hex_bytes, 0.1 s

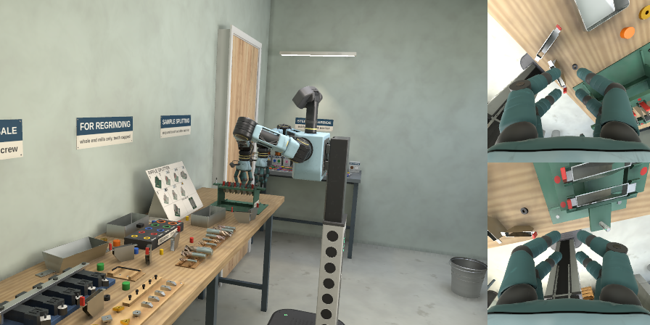R 124 431 2326, 0 100 1, 48 -1 88, 22, tips 18 -19 131, 19 19 131, -19 19 131, -19 -19 131. L 16 430 2167, -1 100 2, -60 -2 80, 22, tips 19 19 131, 19 -19 131, -19 -19 131, -19 19 131. Base. Camera 623, 1 14 99, 100 -5 0

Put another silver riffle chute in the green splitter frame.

78470983C800800800CD58008008008008008008008008008008008009187A482E80380168FCDF800800800800800800800800800800800800800800800
